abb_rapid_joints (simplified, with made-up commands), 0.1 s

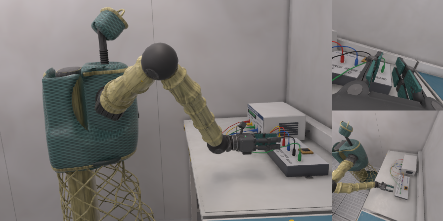R joints 149 58 -8 128 -29 67 145, 716 -508 993, 99 -16 -1, -16 -99 -1, 37. Torso joints 600. Base. Camera 109 -1640 1441, 14 96 -24, 99 -16 -5
MoveAbsJ [148.9,57.9,-7.5,127.6,-28.9,67.2,145.4], v10, fine, tool0;
g_MoveTo 37.5;
Set_torso [599.6];
Set_base [0.0,0.0,0.0];

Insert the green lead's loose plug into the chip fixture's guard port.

MoveAbsJ [158.0,54.6,-14.6,132.2,-27.5,67.4,146.8], v400, fine, tool0;
g_MoveTo 68.9;
